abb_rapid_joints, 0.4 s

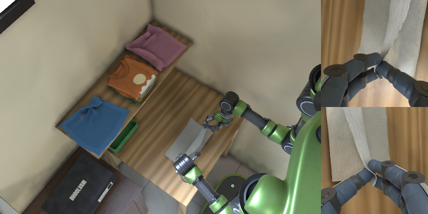R joints 1 -13 111 15 -106 -10, 432 -152 897, 51 33 -79, 84 1 55, 0, tips 0 -10 145, 12 0 146, -12 0 146. L joints -14 -12 109 16 -101 5, 437 74 894, 52 -32 -79, -83 -1 -55, 0, tips 0 11 145, 12 0 146, -12 0 146. Torso joints 737. Base. Camera 187 497 2493, 29 -34 -90, -81 -58 -4
T_ROB_R: MoveAbsJ [0.9,-13.3,110.8,15.0,-105.7,-9.7], vmax, fine, tool0;
T_ROB_R: g_MoveTo 0.0;
T_ROB_R: Set_thumb [0.0,-10.0,145.2];
T_ROB_R: Set_index [11.5,0.0,146.4];
T_ROB_R: Set_middle [-11.5,-0.2,146.3];
T_ROB_L: MoveAbsJ [-13.9,-11.5,108.7,16.4,-100.9,5.4], vmax, fine, tool0;
T_ROB_L: g_MoveTo 0.0;
T_ROB_L: Set_thumb [0.0,11.3,145.4];
T_ROB_L: Set_index [11.5,0.1,146.3];
T_ROB_L: Set_middle [-11.5,0.4,146.2];
Set_torso [737.4];
Set_base [0.0,0.0,0.0];

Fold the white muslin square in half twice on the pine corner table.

T_ROB_R: MoveAbsJ [1.4,-7.0,101.2,14.7,-106.1,-10.3], vmax, fine, tool0;
T_ROB_R: g_MoveTo 0.4;
T_ROB_R: Set_thumb [0.0,4.8,138.3];
T_ROB_R: Set_index [11.5,-11.4,140.5];
T_ROB_R: Set_middle [-11.5,-10.3,141.1];
T_ROB_L: MoveAbsJ [-12.9,-5.0,98.8,17.1,-101.2,4.4], vmax, fine, tool0;
T_ROB_L: g_MoveTo 0.2;
T_ROB_L: Set_thumb [0.0,-3.6,138.3];
T_ROB_L: Set_index [11.5,10.5,141.0];
T_ROB_L: Set_middle [-11.5,10.7,140.9];
Set_base [-0.1,0.0,0.0];
